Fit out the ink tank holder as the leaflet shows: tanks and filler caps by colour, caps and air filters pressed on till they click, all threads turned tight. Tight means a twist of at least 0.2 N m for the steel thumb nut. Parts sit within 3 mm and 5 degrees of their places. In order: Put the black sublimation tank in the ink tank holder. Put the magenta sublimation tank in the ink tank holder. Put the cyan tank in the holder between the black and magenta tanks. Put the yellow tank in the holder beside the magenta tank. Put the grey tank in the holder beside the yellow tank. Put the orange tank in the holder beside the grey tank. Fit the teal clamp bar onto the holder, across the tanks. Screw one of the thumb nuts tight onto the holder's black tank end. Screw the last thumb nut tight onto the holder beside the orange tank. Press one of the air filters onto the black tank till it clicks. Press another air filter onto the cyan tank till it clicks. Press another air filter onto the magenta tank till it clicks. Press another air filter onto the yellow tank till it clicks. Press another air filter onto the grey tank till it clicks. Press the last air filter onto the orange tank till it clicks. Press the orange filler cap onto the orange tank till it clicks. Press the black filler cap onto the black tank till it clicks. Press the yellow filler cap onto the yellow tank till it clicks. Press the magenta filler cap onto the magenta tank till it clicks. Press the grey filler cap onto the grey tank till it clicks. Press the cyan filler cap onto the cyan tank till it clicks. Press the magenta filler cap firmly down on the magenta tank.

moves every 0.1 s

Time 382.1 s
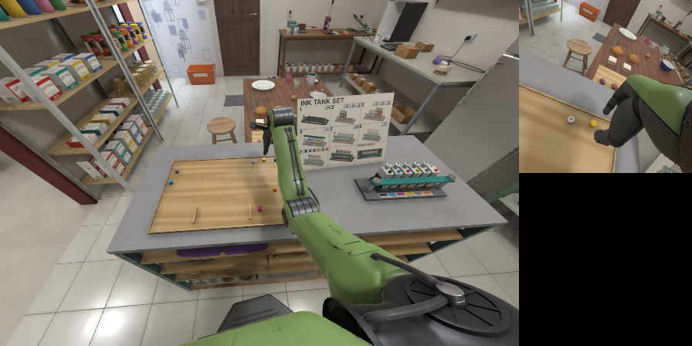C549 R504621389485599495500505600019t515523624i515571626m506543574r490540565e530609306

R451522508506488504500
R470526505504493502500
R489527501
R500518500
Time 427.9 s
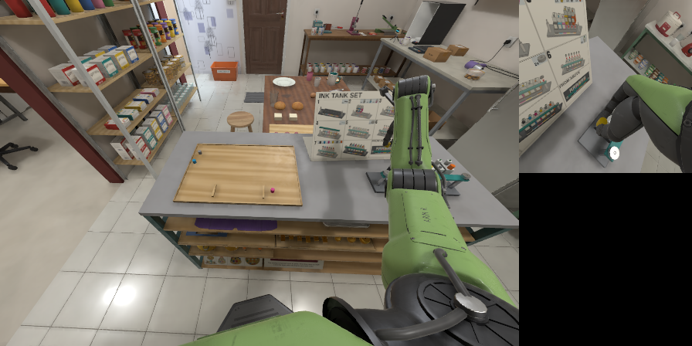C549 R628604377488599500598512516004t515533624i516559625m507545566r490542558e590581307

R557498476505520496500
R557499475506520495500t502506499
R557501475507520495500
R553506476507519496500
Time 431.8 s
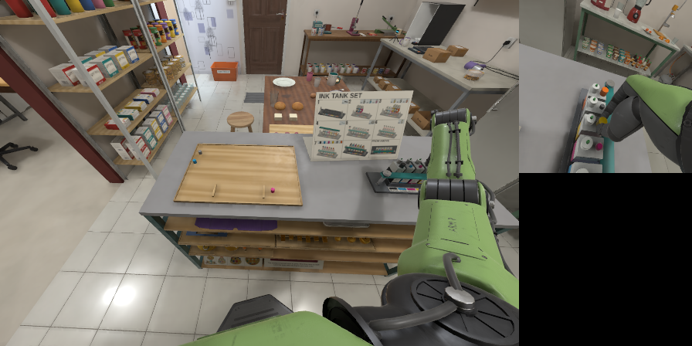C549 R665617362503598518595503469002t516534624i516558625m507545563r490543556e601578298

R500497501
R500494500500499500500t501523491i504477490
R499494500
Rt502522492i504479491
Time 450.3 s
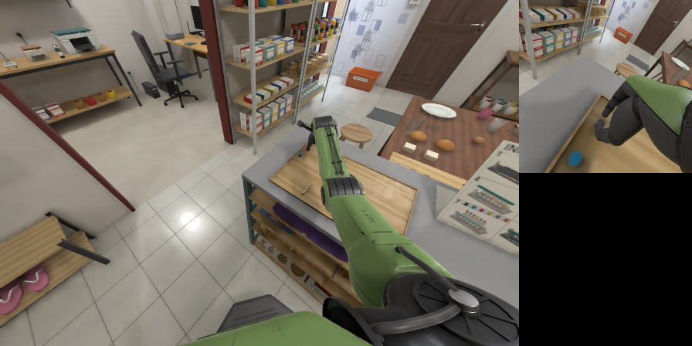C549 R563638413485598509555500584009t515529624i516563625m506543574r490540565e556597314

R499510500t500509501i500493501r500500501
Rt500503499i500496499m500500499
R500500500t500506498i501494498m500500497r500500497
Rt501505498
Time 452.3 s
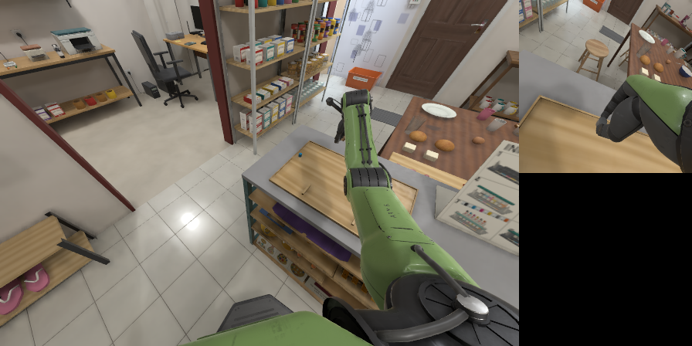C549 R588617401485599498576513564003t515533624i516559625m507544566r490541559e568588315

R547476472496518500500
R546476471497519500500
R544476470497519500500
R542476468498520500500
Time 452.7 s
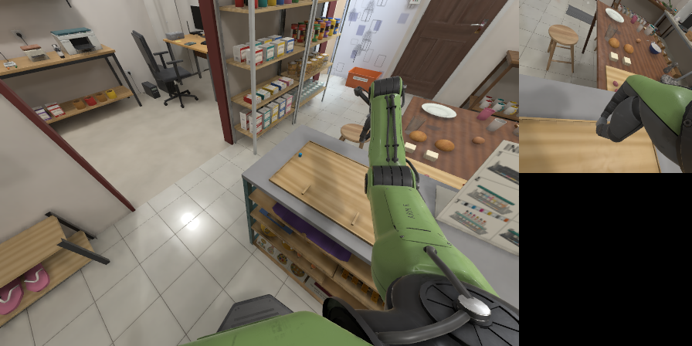C549 R609606387484599498592516537003t515533624i516559625m507544566r490541559e579584312

R540477468498520500500
R534480471498518500500
R527483476499515500500
R515491485499509500500
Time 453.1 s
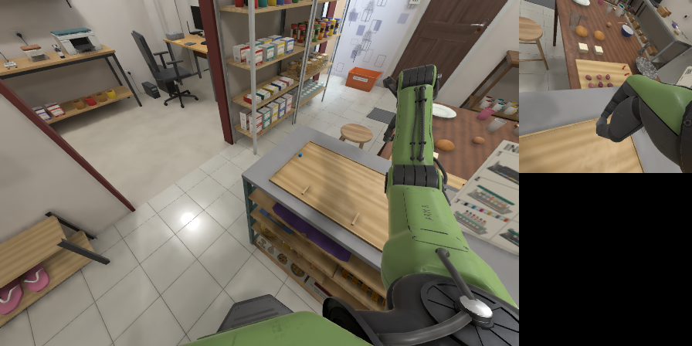C549 R622598377483599501598516513003t515533624i516559625m507544566r490541559e588579309

R505497494
hold
hold
hold
hold
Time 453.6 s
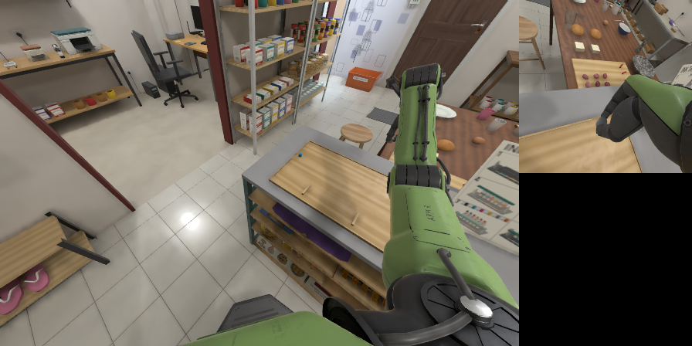C549 R623597376483599500598516512003t515533624i516559625m507544566r490541559e589579308

B500500494
B500500484
B500500470
R501500499 B500500458
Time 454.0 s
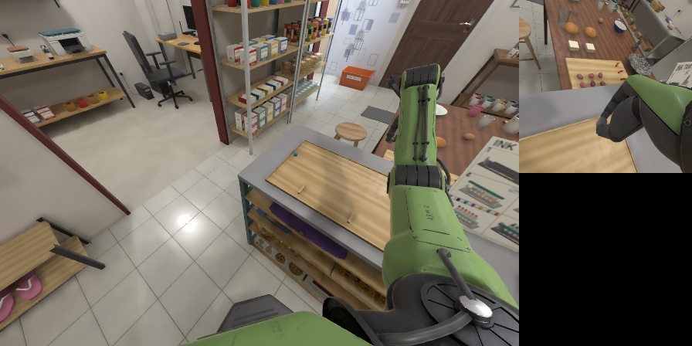C549 R623598376484599500598516513003t515533624i516559625m507544566r490541559e589579308

R502500499 B500500447
B500500439
R501499499 B500500431
B500500426
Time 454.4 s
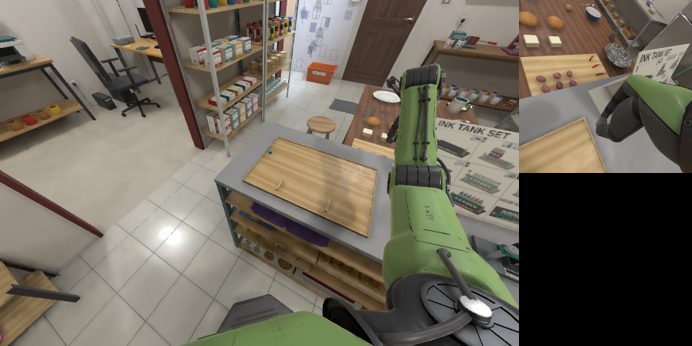C549 R623598376484599500598516512003t515533624i516559625m507544566r490541559e589579308

B500500422
B500500421
B500500420
B500500422
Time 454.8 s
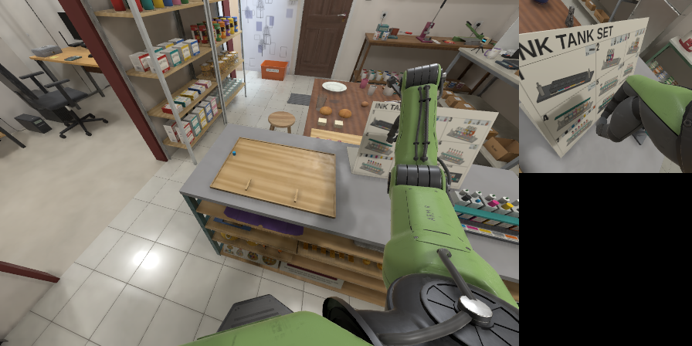C549 R623598376483599500598516512003t515533624i516559625m507544566r490541559e589579308

B500500426
B500500433
B500500441
B500500451
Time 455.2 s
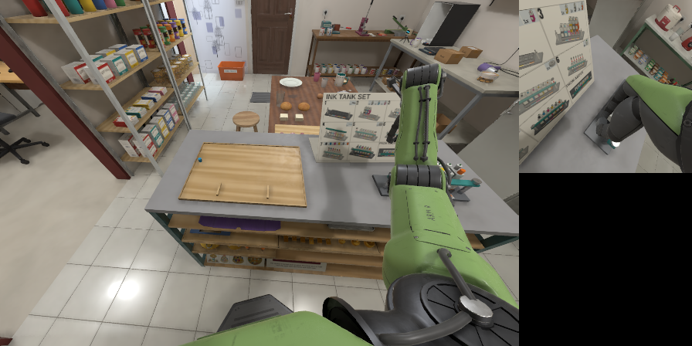C549 R623598376483599500598516512003t515533624i516559625m507544566r490541559e589579308

B500500462
R498500500 B500500473
R498500501 B500500485
R497500501
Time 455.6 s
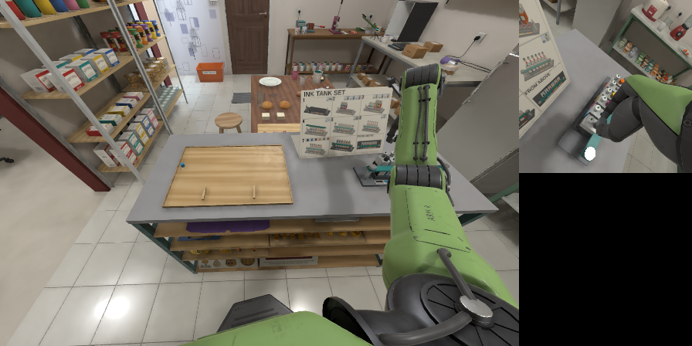C549 R623597376483599500598517513003t515533624i516559625m507544566r490541559e589579308

hold
R499500500
hold
hold
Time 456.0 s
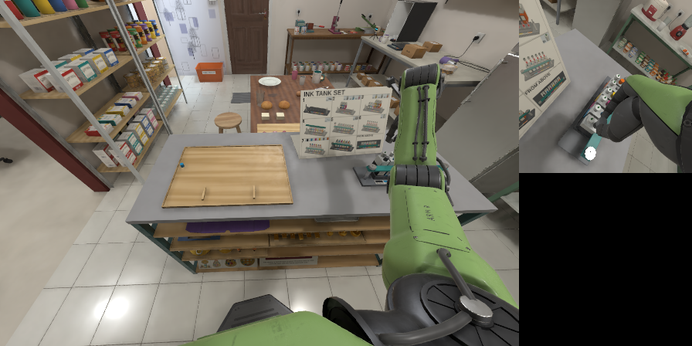C549 R623598376483599500598516513003t515533624i516559625m507544566r490541559e589579308

R515503499501501498500
R532506499502502496500
R546508497504504495500
R551509496505505494500
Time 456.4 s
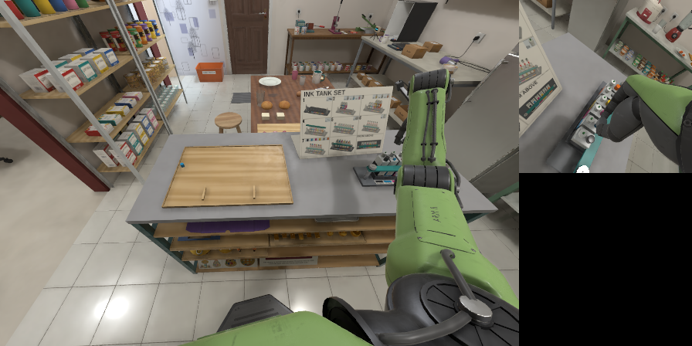C549 R632599376487599503599513511003t515533624i516559625m507544566r490541559e592577306

R554510495506505493500
R553510494507505492500
R549511495508505492500
R543513495508504493500
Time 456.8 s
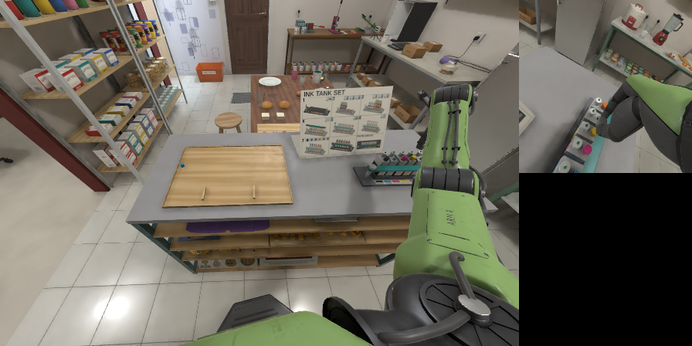C549 R656604374498599513600501504003t515533624i516559625m507544566r490541559e598575302

R527520497505503496500
R509524500
R500517502
R499506501
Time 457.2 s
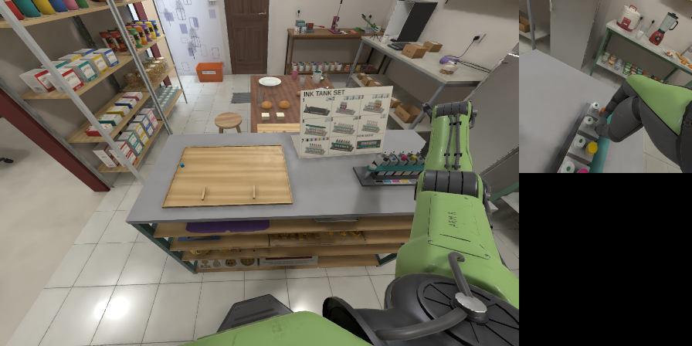C549 R664613373502598518600498501003t515533624i516559625m507544566r490541559e599576301

hold
hold
hold
hold
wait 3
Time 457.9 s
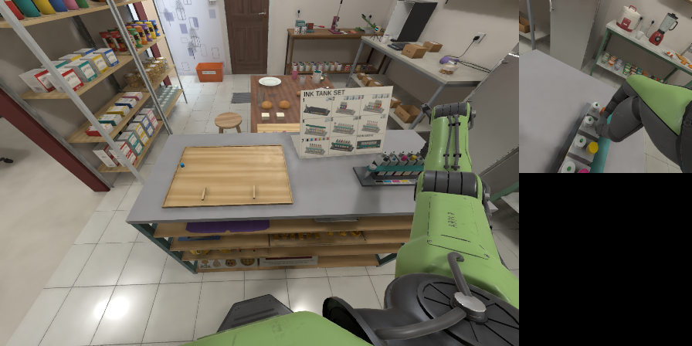C549 R664613373502598518600498501003t515533624i516559625m507544566r490541559e599576301

R499502499t503511497i502490497m500501499r500501499
R499504499500501501500t503512497i502489497m500501498r500501498
R499505500m500501498
R499504500t501512496i502488496m500500498r500501498
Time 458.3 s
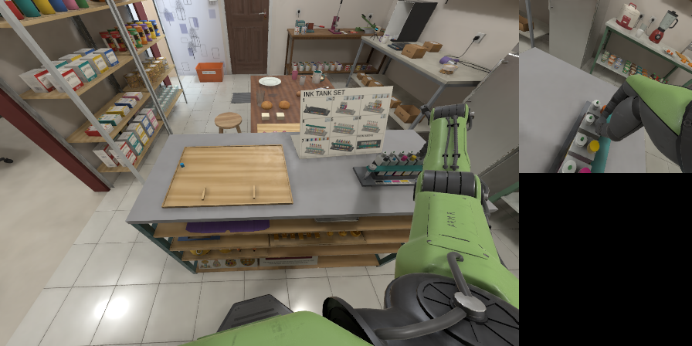C549 R663614373501598518600499500003t517534624i516559626m507545564r490542557e599576301

R499504500
R499504500m500500499
hold
hold
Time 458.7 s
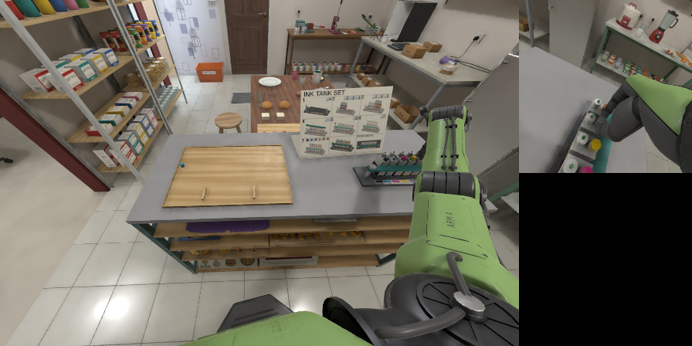C549 R663615373501598518600499500003t517534624i517559626m507545563r490543556e599576301

hold
R500498499
R500494499
hold
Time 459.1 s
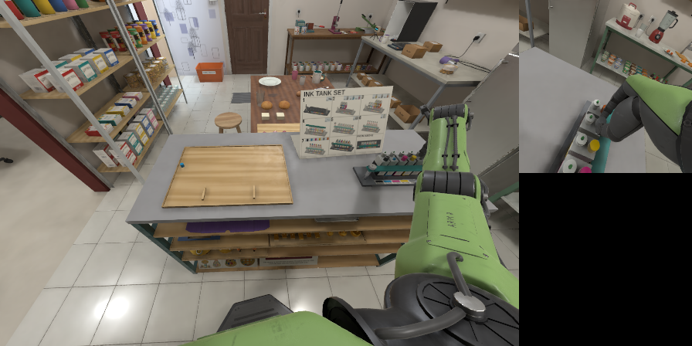C549 R663614373501598517600499500003t517534624i517559626m507545563r490543556e599576301

hold
R499499499
hold
R500500500500500500500
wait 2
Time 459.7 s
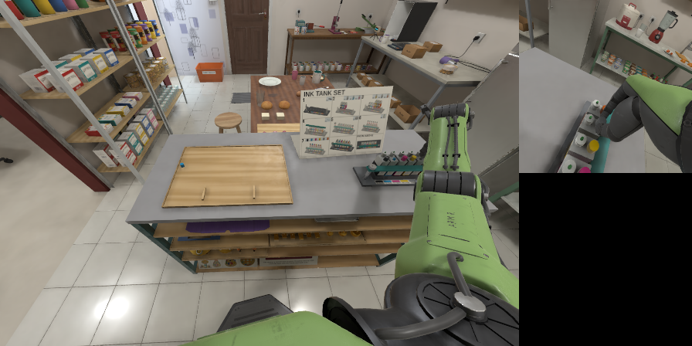C549 R663614373501598517600499500003t517534624i517559626m507545563r490543556e599576301

R499500499500500499500
R499500499500500498500
R499501499500500498500
R499501500500500498500
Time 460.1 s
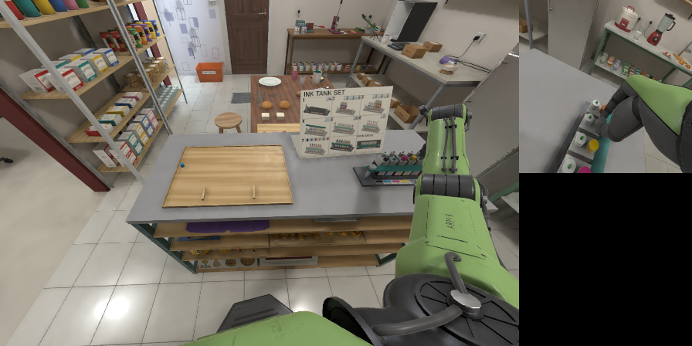C549 R663614373503598517600497500003t517534624i517559626m507545563r490543556e599577300

hold
R500500500
R500501500
R500503500
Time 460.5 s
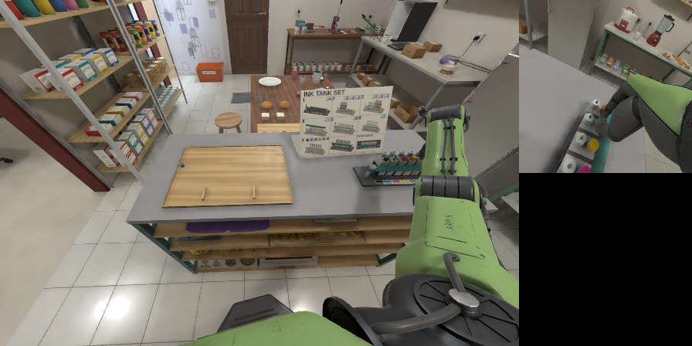C549 R663614373504598517600496500003t517534624i517559626m507545563r490543556e599578300

R500504500
R500504500
hold
hold
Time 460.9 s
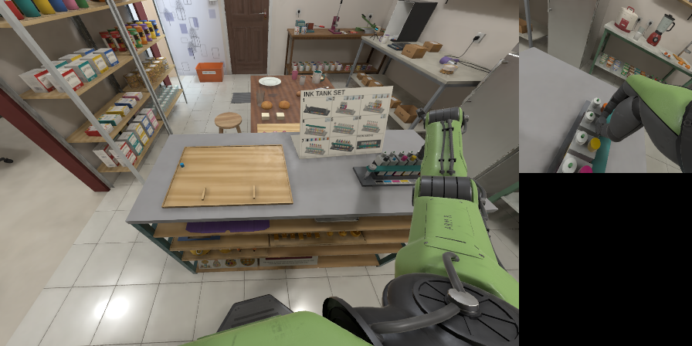C549 R663616373504598517600496500003t517534624i517559626m507545563r490543556e599579300

hold
Rt500511497
R499500500t500514496i501485495
R499502500t501521493i503479491
R499504500500500499500
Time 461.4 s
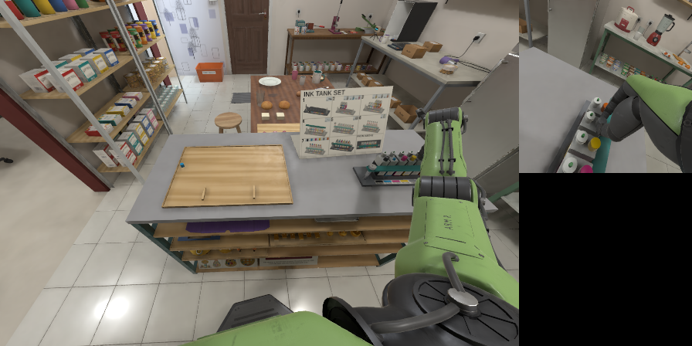C549 R663616373504598517600496500003t516534624i516558626m507545563r490543556e599579300

R500505500t502520493
R500506500t503519494i500480492
R500509500t505518494i499481492
R500510500t505517494
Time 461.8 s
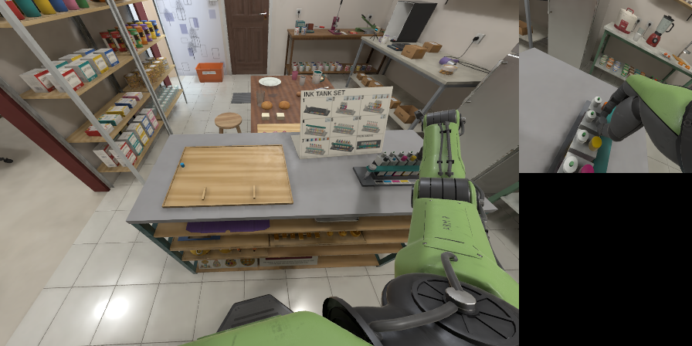C549 R664617373505598518600494500002t514534624i518558626m507545563r490543556e599580300

R500510500499500500500i501482493
Rt505516495i501483494
R500506500499500500500
R500502500
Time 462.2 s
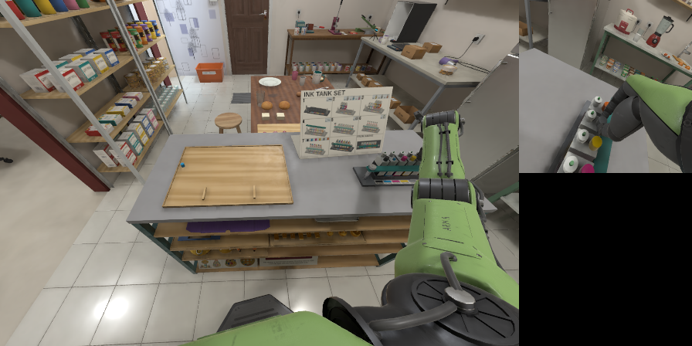C548 R664617373506598518600494500002t515534624i516559626m507545563r490543556e600580300

R500498500
R500495500
Rt504514495i502485494
Rt504509498i502490497
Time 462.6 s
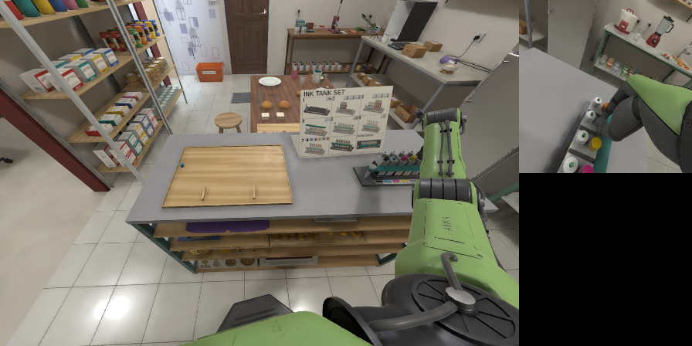C549 R663616373506598517600494500003t515533625i516558626m507545563r490543556e599580299

Rt504510497
Rt504511497i502489496
Rt502509498i501491497
R499499500t501503499i500497499
R499500500t500499500i500501500
Rt500498500i500503500
Rt500497500i500503500
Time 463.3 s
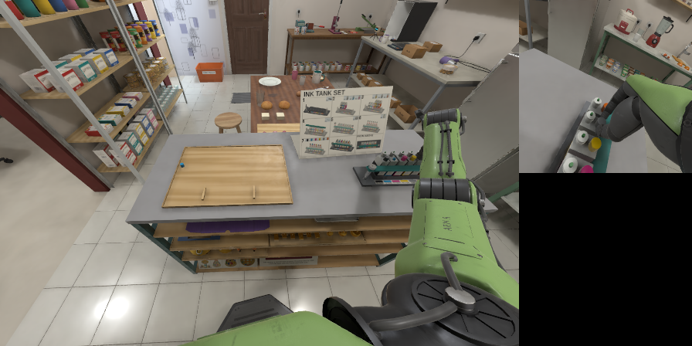C549 R663616373506598518600494500006t515531625i516560626m507545563r490543556e599580299

Rt500496500i499504500
R499498499i499505500m500498503r500498504
R500486499t500499500m500499507r500499505
R497473501500499500500t500499500m500500506r500499505
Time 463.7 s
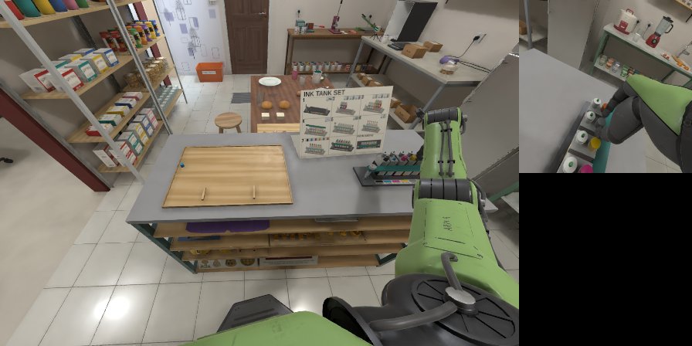C549 R663614372506598517600494500011t515528625i515565626m507543566r490542559e599579299

R480470506496493502500t500495500i500505500m500500503r500499506
R461476512491487505500m500500502
R446485518489483506500m499500502r500499504
R440493520489481506500
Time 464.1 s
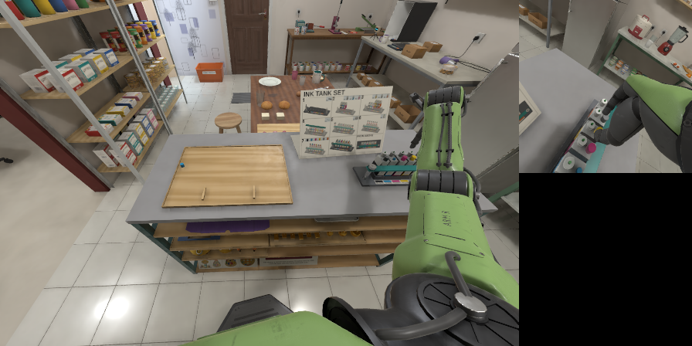C549 R652605376500599510599499513018t515524625i515570626m507543570r490540565e596577303

R437498519490480505500m500500502
R437500518491480505500m500500502
R436503517491480505500m500500502
R436504517492480505500m500500502
